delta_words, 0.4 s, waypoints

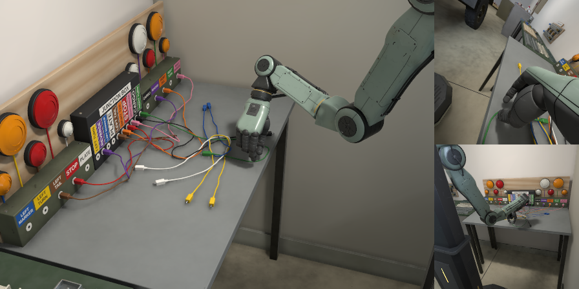R 112 844 1277, 3 100 -2, -52 0 -86, 8, tips 20 36 149, 21 76 150, 8 52 89, -13 49 80. Base. Camera 880, -1 54 84, 100 1 0

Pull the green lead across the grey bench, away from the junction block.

R left 75 up 25 away 21 tipaway 9 ccw 13 tipleft 20 open 1t501500500i499500501m500500499r500500499 B500500500
